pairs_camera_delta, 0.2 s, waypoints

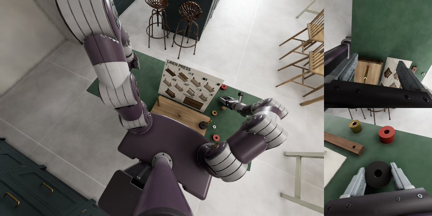R 531 -76 912, -11 -44 89, 99 -13 5, 57. L -177 -214 669, 0 36 93, 44 -84 32, 92. Base. Camera 855, 0 -36 -93

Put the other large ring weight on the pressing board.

R: position x=+0 y=-4 z=-42 rotation rx=+0.3 ry=-0.2 rz=-0.2 grip=-10 | L: position x=+0 y=+0 z=+0 | base forward=+0 left=+0 turn_left=+0.0
